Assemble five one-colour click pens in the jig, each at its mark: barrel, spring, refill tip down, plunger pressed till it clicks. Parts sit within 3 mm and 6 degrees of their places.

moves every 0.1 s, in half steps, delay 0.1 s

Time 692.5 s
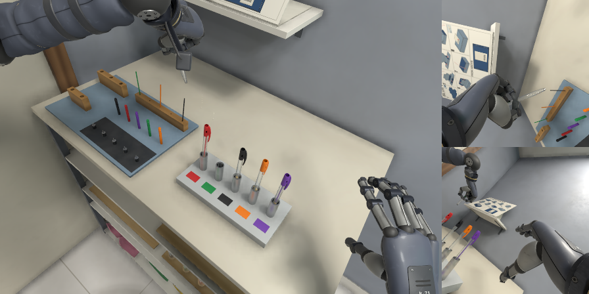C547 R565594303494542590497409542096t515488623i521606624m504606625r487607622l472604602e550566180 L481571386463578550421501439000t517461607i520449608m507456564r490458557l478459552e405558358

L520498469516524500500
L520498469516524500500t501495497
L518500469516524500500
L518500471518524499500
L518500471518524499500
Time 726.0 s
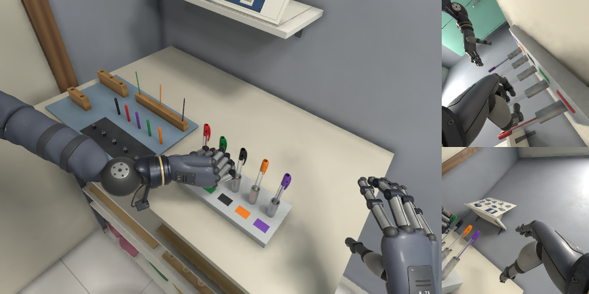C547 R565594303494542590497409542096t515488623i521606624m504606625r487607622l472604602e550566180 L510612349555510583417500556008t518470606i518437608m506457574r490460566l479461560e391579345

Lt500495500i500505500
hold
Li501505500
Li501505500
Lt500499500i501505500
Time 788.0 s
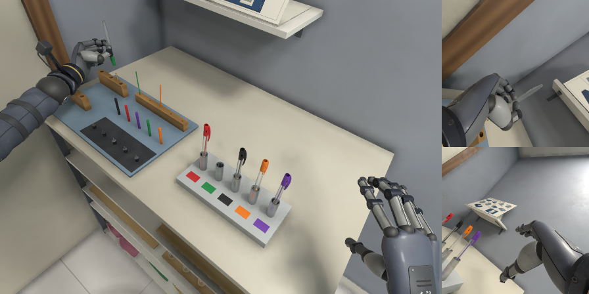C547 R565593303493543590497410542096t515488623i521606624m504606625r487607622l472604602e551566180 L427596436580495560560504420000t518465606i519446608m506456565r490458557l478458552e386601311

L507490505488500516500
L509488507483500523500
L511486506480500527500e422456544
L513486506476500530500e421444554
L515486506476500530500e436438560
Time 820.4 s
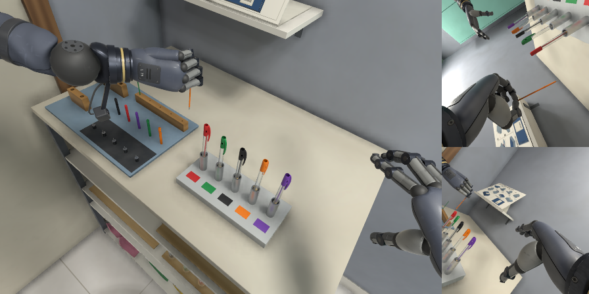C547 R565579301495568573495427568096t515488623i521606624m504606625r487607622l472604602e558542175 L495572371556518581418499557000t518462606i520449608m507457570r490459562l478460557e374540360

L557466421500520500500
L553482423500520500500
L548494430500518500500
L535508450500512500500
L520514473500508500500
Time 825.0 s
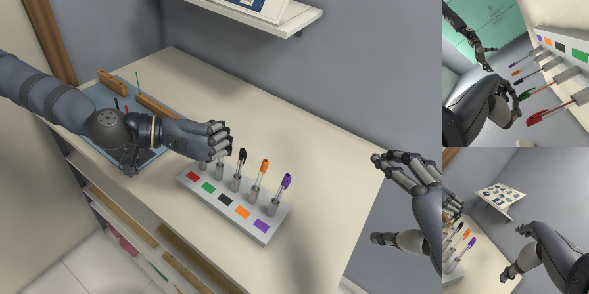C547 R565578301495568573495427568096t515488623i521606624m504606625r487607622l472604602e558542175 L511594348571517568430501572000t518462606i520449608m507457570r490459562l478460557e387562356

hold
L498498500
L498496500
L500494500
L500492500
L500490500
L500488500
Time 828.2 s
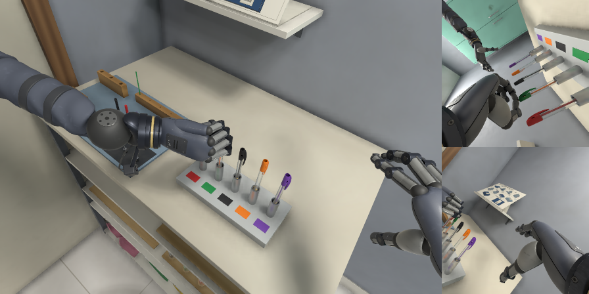C547 R565578301495568573495427568096t515488623i521606624m504606625r487607622l472604602e558542175 L511594348571516568430501572000t518462606i520449608m507457570r490459562l478460557e386563355

L500482500500500498500
L500476500
L500484500500500498500
hold
hold
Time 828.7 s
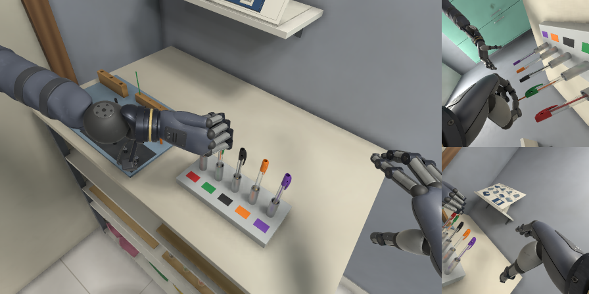C547 R565578301495568573495427568096t515488623i521606624m504606625r487607622l472604602e558542175 L511589348571515568431502572000t518462606i520449608m507457570r490459562l478460557e386560356

hold
L500484500
L498466498
L498442498e503454520
L500422498e506438525
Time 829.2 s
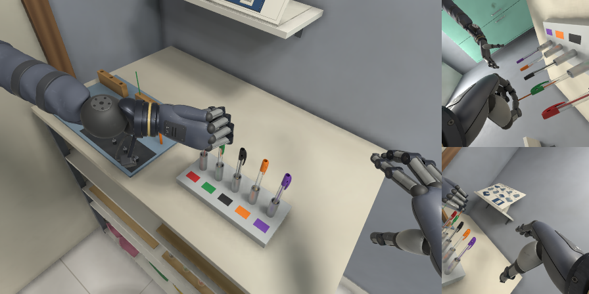C547 R565578301495568573495427568096t515488623i521606624m504606625r487607622l472604602e558542175 L510585347571515568431502572000t518462606i520449608m507457570r490459562l478460557e386558357

L504404497e510430525
L511406490e520428523
L542438468
L573478447
L584498441
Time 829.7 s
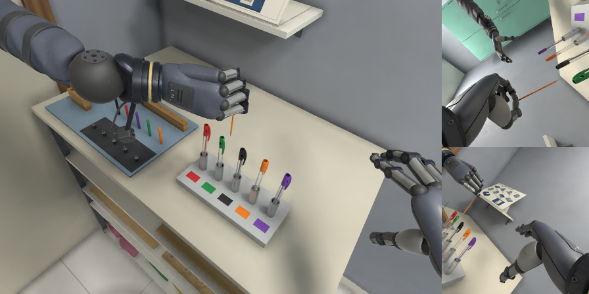C547 R565578301495568573495427568096t515488623i521606624m504606625r487607622l472604602e558542175 L518565341571515568431502572000t518462606i520449608m507457570r490459562l478460557e399543363

L575500448
L551506462
L527510476e541510490
L509506491e518504495
Le504500499
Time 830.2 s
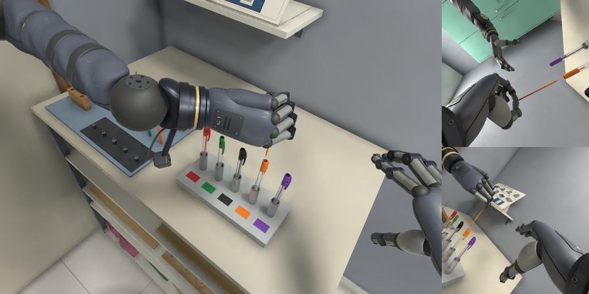C547 R565578301495568573495427568096t515488623i521606624m504606625r487607622l472604602e558542175 L531566332571515569430502572000t518462606i520449608m507457570r490459562l478460557e414546361

hold
L500500500
L500502500
L502510502500500502500
L505518503499500504500
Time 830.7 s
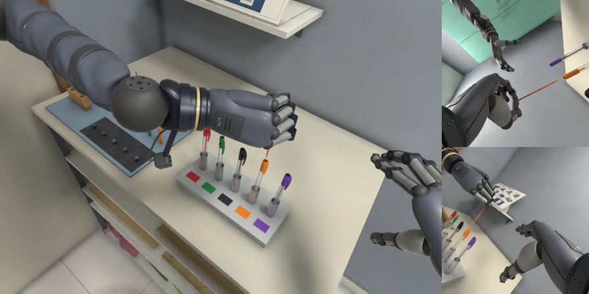C547 R565578301495568573495427568096t515488623i521606624m504606625r487607622l472604602e558542175 L531566332571515568430502572000t518462606i520449608m507457570r490459562l478460557e414546361

L504530501
L502540502
L500554502
L498564500e496544484
L498568498e495544482
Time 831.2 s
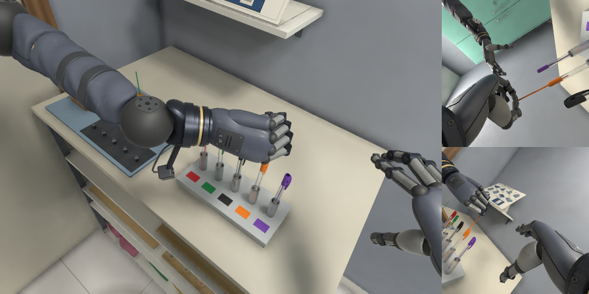C547 R565578301495568573495427568096t515488623i521606624m504606625r487607622l472604602e558542175 L532577333571517568430501572000t518462606i520449608m507457570r490459562l478460557e414552359

L500562498e495542482
L500548498e496534484
L500532500e497522490
L498514500
hold
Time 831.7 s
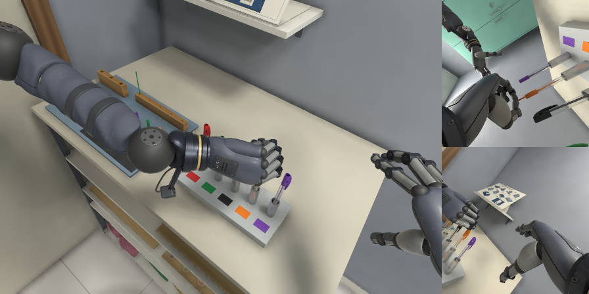C547 R565579301495568573495427568096t515488623i521606624m504606625r487607622l472604602e558542175 L532590333571517568430501572000t518462606i520449608m507457570r490459562l478460557e413562355

L500500500
hold
L500500500
L500506502
L500512502
L500514502
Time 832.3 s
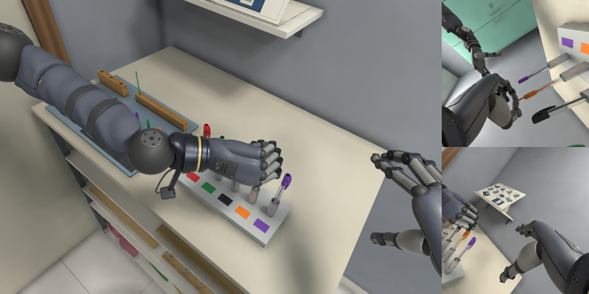C547 R565578301495568573495427568096t515488623i521606624m504606625r487607622l472604602e558542175 L532591333571517568431501572000t518462606i520449608m507457570r490459562l478460557e413563354

L498512502
L498508500
hold
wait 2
Lt500499500i500501499
Lt500501500i500501500
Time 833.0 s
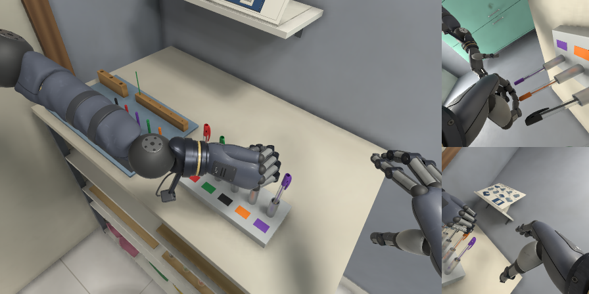C547 R565578301495568573495427568096t515488623i521606624m504606625r487607622l472604602e558542175 L532594333571517568431501572000t518462606i520449608m507457570r490459562l478460557e412564354

Lt500502500i500498500
Lt500503500i500497500
Lt500507500i499489500m500500502r500500501l500500501
Lt500504500m500500503r500500502
Li499494500l500500502
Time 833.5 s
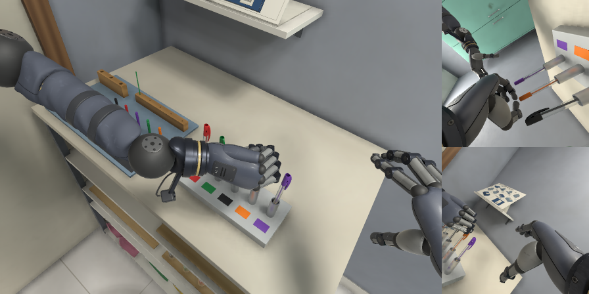C547 R565578301495568573495427568096t515488623i521606624m504606625r487607622l472604602e558542175 L532594333571517568431501572000t518466606i519445608m507457570r490459562l478460557e412564354

Li499498500m500500502r500500502
L500500500r500500502
Ll501501501
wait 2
R500508502506500499500
R498520502512500500500
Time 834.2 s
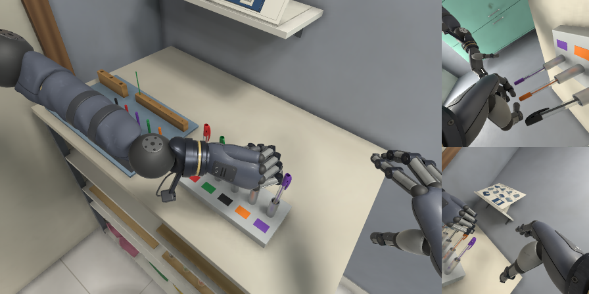C547 R565578301495568573495427568096t515488623i521606624m504606625r487607622l472604602e558542175 L532594333571517568431501572005t518468606i518438608m507457574r490459566l479461560e412564354

R500536502518500501500
R502546502527500502500
R503552504531500502500
R501552504529500502500
R499540504522500501500
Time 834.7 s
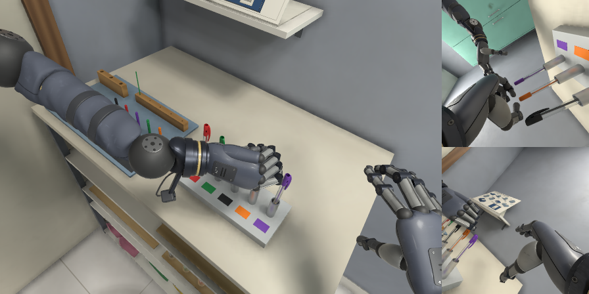C547 R565588302494553585496415553096t515488623i521606624m504606625r487607622l472604602e554557177 L532594333571517568431501572005t518468606i518438608m507457574r490459566l479461560e412564354

R498526502514500502500
R498512500506500501500
R500504500502500500500
R500500500
hold
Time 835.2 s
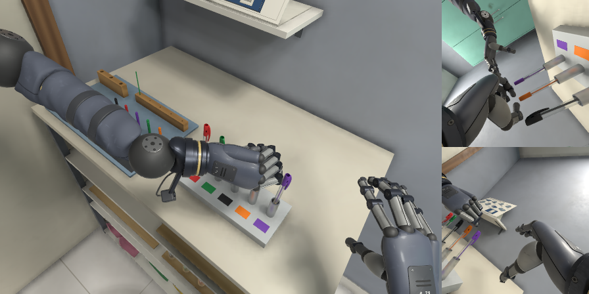C547 R565593303494542591496409542096t515488623i521606624m504606625r487607622l472604602e550566180 L532594333571517568431501572005t518468606i518438608m507457574r490459566l479461560e412564354

L500498500
L496490501
L490482503500498500500t500502500i500498500
L471484510502492498500
L452492515504488497500
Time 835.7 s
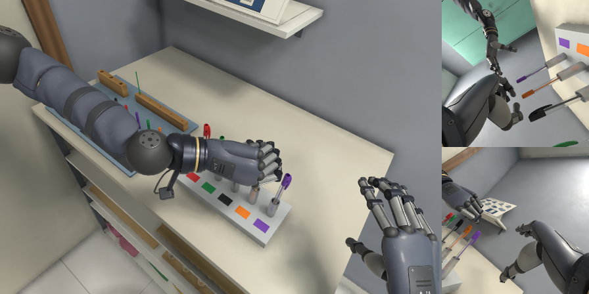C547 R565593303494542590496409542096t515488623i521606624m504606625r487607622l472604602e550566180 L530591334570517569430501571007t518469606i518437608m507457574r490459566l479461560e412563355

L430498520506484497500e448504504
L421500524506480497500e440504503
L425500523506480497500e441506499
L436500520506484497500e451504497
L454500515504488497500
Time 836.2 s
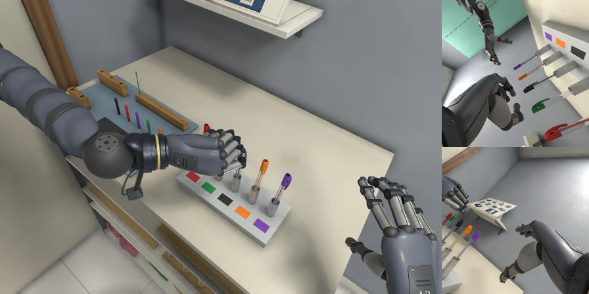C547 R565593303494542590496409542096t515488623i521606624m504606625r487607622l472604602e550566180 L511590340559512580420500559008t518470606i518436608m507457574r490459566l479461560e398564355

L471502510502492500500
L487500506
hold
hold
hold
L500512500
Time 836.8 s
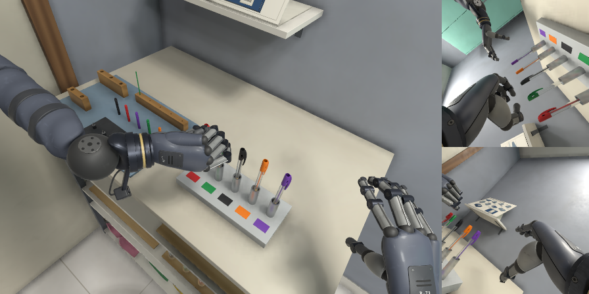C547 R565593303494542590496409542096t515488623i521606624m504606625r487607622l472604602e550566180 L506590342555510583417500556008t518470606i518436608m507457574r490459566l479461560e392564355

L500528500
L500548498
L500562498
L500570500e505530481
L500568500e508526483
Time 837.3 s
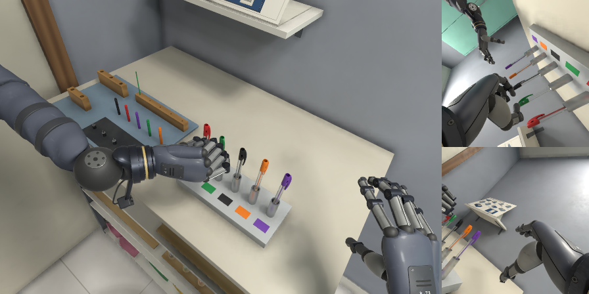C547 R565593303494542590496409542096t515488623i521606624m504606625r487607622l472604602e550566180 L506600342555510583417500555008t518470606i518436608m507457574r490459566l479461560e392569352

L500552500
L500534500
L500518498
hold
hold
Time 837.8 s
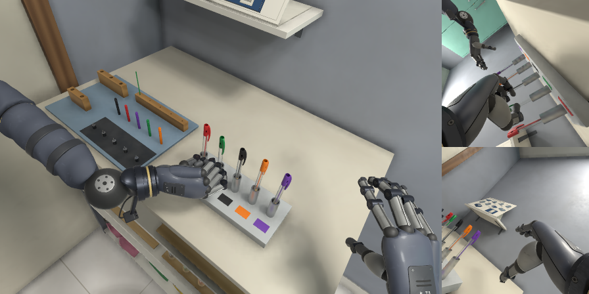C547 R565593303494542590496409542096t515488623i521606624m504606625r487607622l472604602e550566180 L506612342555510583417500556008t518470606i518436608m507457574r490459566l479461560e393574349

hold
L503498510
L509498517
L514498524500500498500
L518498528
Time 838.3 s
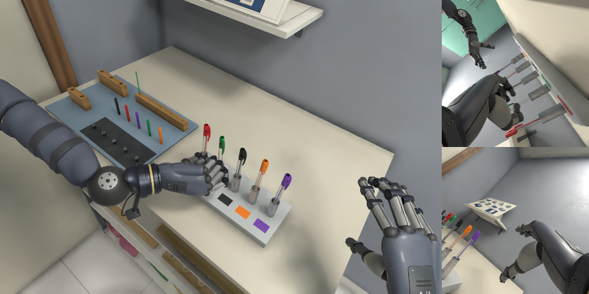C547 R565593303494542590496409542096t515488623i521606624m504606625r487607622l472604602e550566180 L507612344555510583417500556008t518470606i518436608m507457574r490459566l479461560e394574349

L516498526
L511500519
L505500509
hold
hold
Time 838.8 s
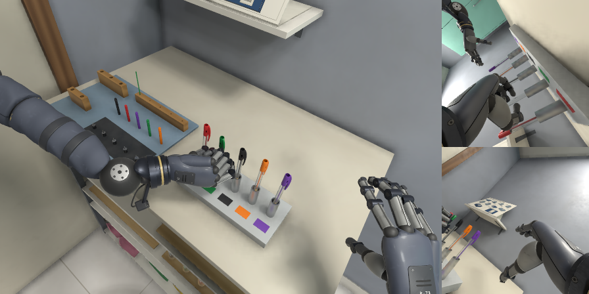C547 R565593303494542590496409542096t515488623i521606624m504606625r487607622l472604602e550566180 L510612349555510583417501556008t518470606i518436608m507457574r490459566l479461560e395573350

Lt500496500i500504500
Lt500495500i500505500
Li501505500
Li501505500
Lt500499500i501505500
Lt500499500i500505500
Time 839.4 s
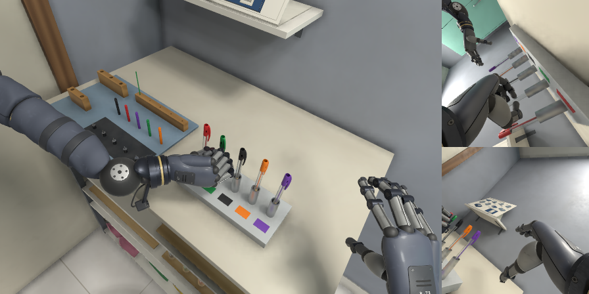C547 R565593303494542590496409542096t515488623i521606624m504606625r487607622l472604602e550566180 L510611349555510583417501556000t518465606i519444608m507457574r490459566l479461560e395573350

Lt500502500i500501500
Lt500499499i500502498r500500499l500500499
Lt500497498i500503497m500500497r500500497l500500497
Lt500497498
Lt500497498i501504498m500500497r500500497l501500497
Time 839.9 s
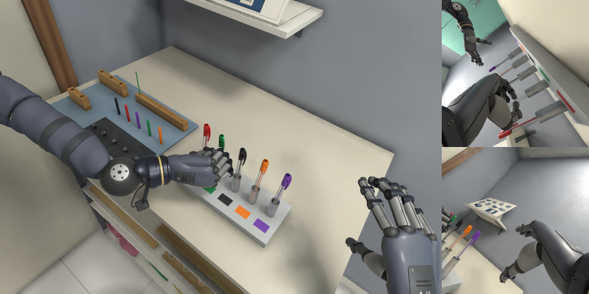C547 R565593303494542590496409542096t515488623i521606624m504606625r487607622l472604602e550566180 L510611349555510583417501556000t518465606i519445608m507457572r490459564l479461558e395573350

Lm500500497r500500497
Lm500500497l501499498
L498498500t500497499m500500497r500500497l500499498
L498486500
L498472502m500500497r500499498l500499498e500482512
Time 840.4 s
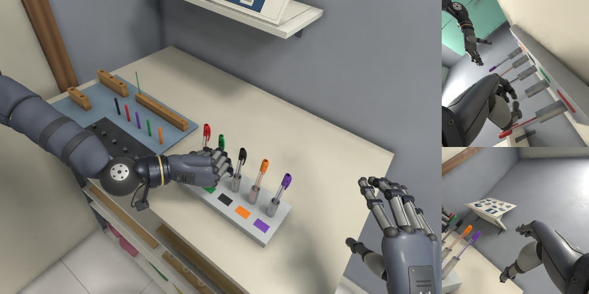C547 R565593303494542590496409542096t515488623i521606624m504606625r487607622l472604602e550566180 L510610349555510583417501556000t517465606i519445608m507457567r490460559l479460554e395573350

L500458502
L500450500
L500454498m500499499r499499499
L500464500
L500480500
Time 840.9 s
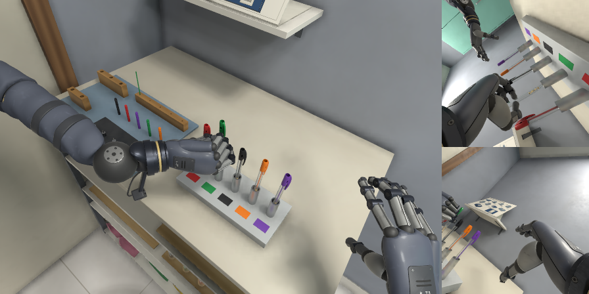C547 R565593303494542590496409542096t515488623i521606624m504606625r487607622l472604602e550566180 L510600349555510583417501556000t517465606i519445608m507456564r490458558l479459552e394568353

hold
hold
hold
L500484500
L500466500
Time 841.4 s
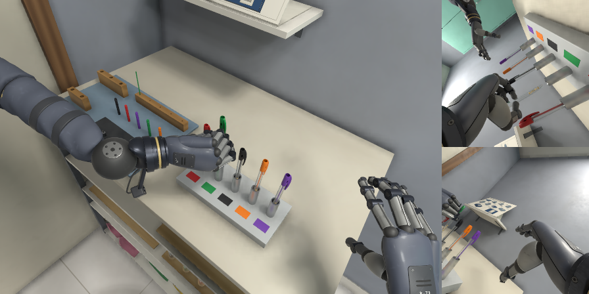C547 R565593303494542590496409542096t515488623i521606624m504606625r487607622l472604602e550566180 L510598349555510583417501556000t517465606i519445608m507456564r490458558l479459552e394567354

L502442500e503466520
L500422500
L492410511498498502500
L485414520496494503500
L483440521490484499500
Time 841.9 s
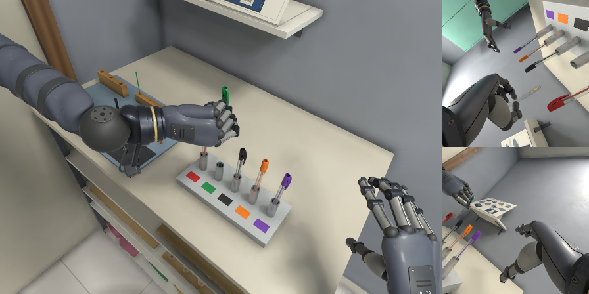C547 R565593303494542590496409542096t515488623i521606624m504606625r487607622l472604602e550566180 L509580350554511583416500555000t517465606i519445608m507456564r490458558l479459552e393558358

L487470518484474498500e515488506
L489488520480470499500
L487490522478470499500
L482494527478468499500
L478494531477468497500
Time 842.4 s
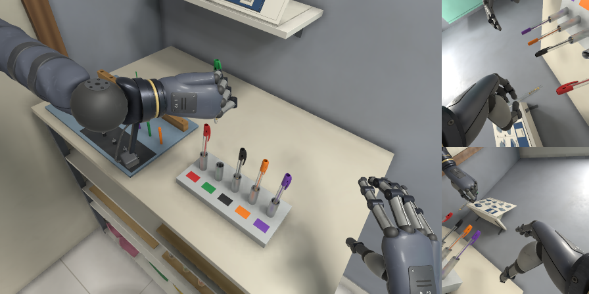C547 R565594303494542590496409542096t515488623i521606624m504606625r487607622l472604602e550566180 L505574356534526591406508533000t517465606i519445608m507456564r490458558l479459552e396554360

L477494534477470497500
L477496534480470499500
L479496533480468499500t501496499i500504499
L479494535478468499500e512494502
L479494535478468499500e511490504
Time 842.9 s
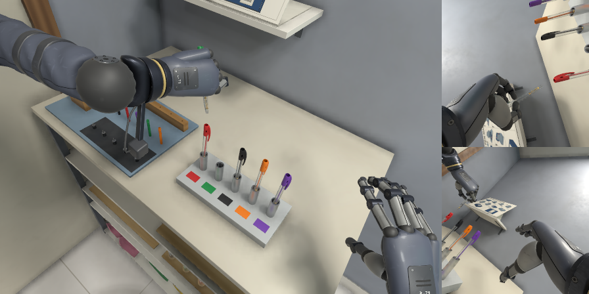C547 R565593303494542590496409542096t515488623i521606624m504606625r487607622l472604602e550566180 L498573365508544589401513502000t518465606i519445608m507456564r490458558l479459552e398555360

L477494534480470499500
L477496536480470499500
L477496538478470499500
L477496538478468499500
L475496538478468499500
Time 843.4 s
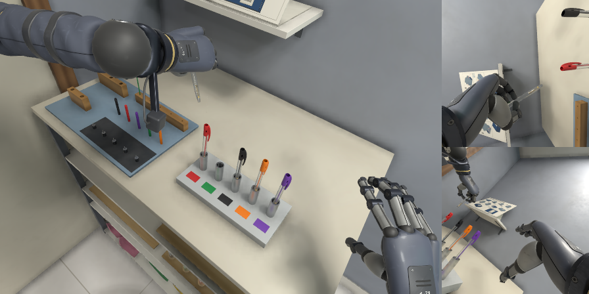C547 R565593303494542590496409542096t515488623i521606624m504606625r487607622l472604602e550566180 L490573376482563576406511469000t518464606i519446608m507456564r490458558l479459552e401553360

L475498538480470499500
L474500540480470499500
L474502542478470499500
L472502543479470497500e503490504
L472504543485470492500
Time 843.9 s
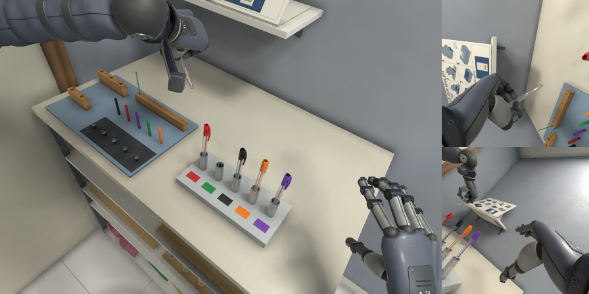C547 R565593303494542590496409542096t515488623i521606624m504606625r487607622l472604602e550566180 L483573385466575556417503445000t518464606i519446608m507456564r490458558l479459552e402552360

L470506541488470488500
L469508539494470485500
L469508539497470482500
L469508539497470480500
L468510541497470480500
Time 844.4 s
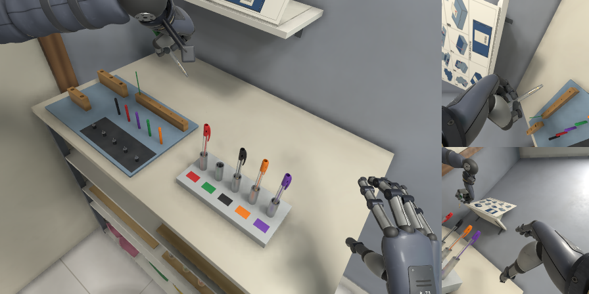C547 R565593303494542590496409542096t515488623i521606624m504606625r487607622l472604602e550566180 L475575395463584539436508423000t518464606i519446608m507456564r490458558l479459552e399553360

L468514541499470480500
L466514543499470480500
L466516543497472480500
L466516543497472480500e481502497
L466516541497470480500
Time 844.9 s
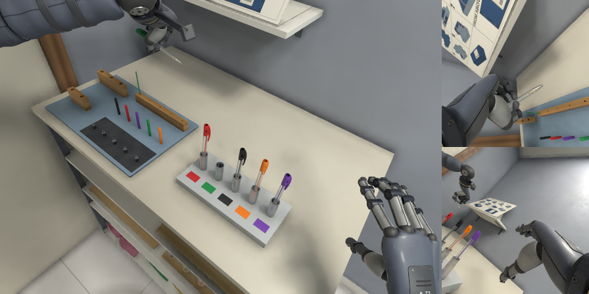C547 R565593303494542590496409542096t515488623i521606624m504606625r487607622l472604602e550566180 L467580406471592527462515409000t518464606i519446608m507456564r490458558l479459552e393556359

L466516543499470480500
L466518541499470480500t501496498i501504498
L464516542497470482500
L464516544497472482500
L466516543499472480500
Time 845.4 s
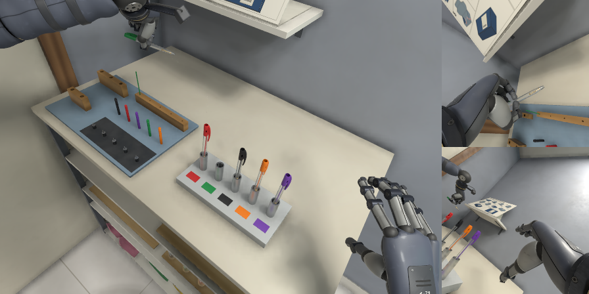C547 R565593303494542590496409542096t515488623i521606624m504606625r487607622l472604602e550566180 L457585418483597517494517402000t518464606i519446608m507456564r490458558l479459552e389558358

L466516541499470480500
L465516539497470480500
L466516541497472480500
L466516541499472482500e494498501
L466516541499472482500
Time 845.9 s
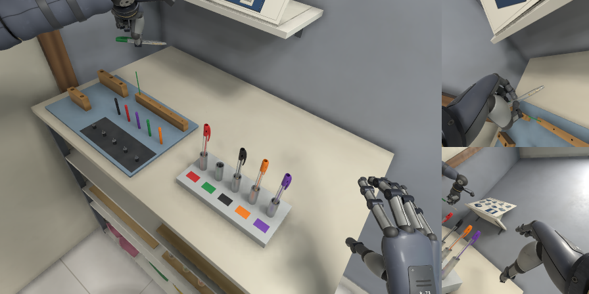C547 R565593303494542590496409542096t515488623i521606624m504606625r487607622l472604602e550566180 L449589428496599513521513403000t518464606i519446608m507456564r490458558l479459552e388559357

L465516539497472480500
L469516535497472480500
L474516528497472482500
L479516523499472482500
L481522521499472482500
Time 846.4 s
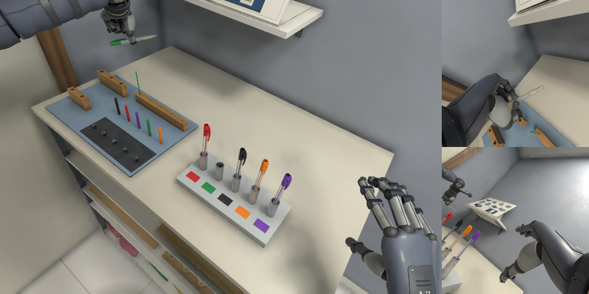C547 R565593303494542590496409542096t515488623i521606624m504606625r487607622l472604602e550566180 L442593438510599511547505412000t518464606i519446608m507456564r490458558l479459552e388560357

L477546526498482488500
L476574530499492496500
L483588521
L493584509
L498566500
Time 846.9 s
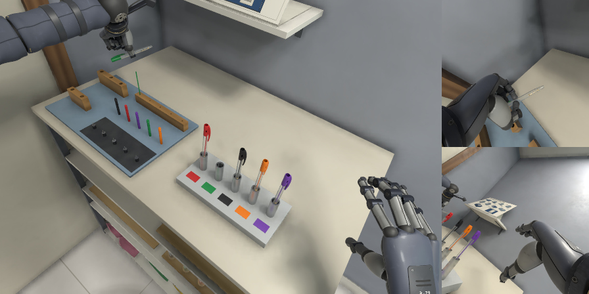C547 R565593303494542590496409542096t515488623i521606624m504606625r487607622l472604602e550566180 L437610444516598511557500418000t518464606i519446608m507456564r490458558l479459552e391564355

L500542498
L500520498
L500506500
hold
hold
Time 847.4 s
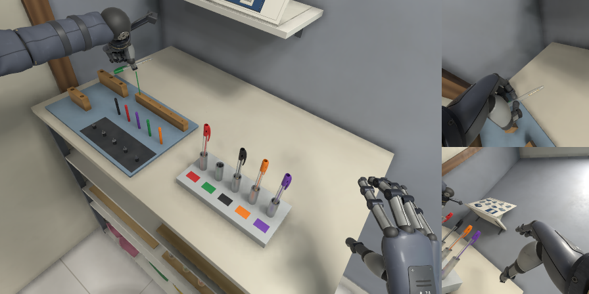C547 R565593303494542590496409542096t515488623i521606624m504606625r487607622l472604602e550566180 L437618444516598512557501418000t518464606i519446608m507456564r490458558l479459552e393567354

L500504498494490503500
L499510496493480505500
L501512496499484496500
L498512498510494486500
L492502497520498473500e435520481
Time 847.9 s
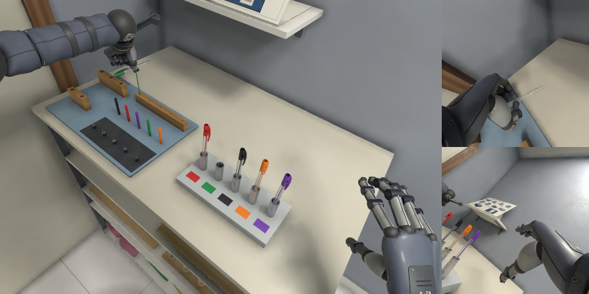C547 R565594303494542590496409542096t515488623i521606624m504606625r487607622l472604602e550566180 L437620443516598512565499424000t518464606i519446608m507456564r490458558l479459552e397567354

L487490494529500461500
L482480488539500448500
L479474483548500438500
L475474479553500434500
L474478477553500432500
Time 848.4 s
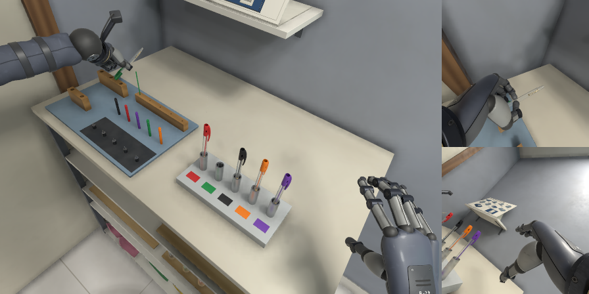C547 R565593303494542590496409542096t515488623i521606624m504606625r487607622l472604602e550566180 L434614441558567545564496423000t518464606i519446608m507456564r490458558l479459552e368576340

L474484477549500434500
L475490479546502439500
L475500481539500450500t500496499i501505497
L477510483531498461500
L486512488517498477500
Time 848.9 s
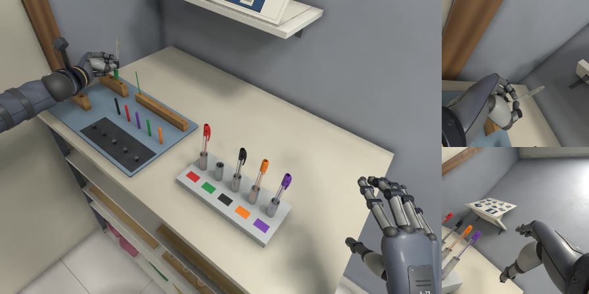C547 R565593303494542590496409542096t515488623i521606624m504606625r487607622l472604602e550566180 L429609437579515559561494421000t518464606i519446608m507456564r490458558l479459552e371594319

L495510493507498491500
hold
hold
L500500502
R500500500
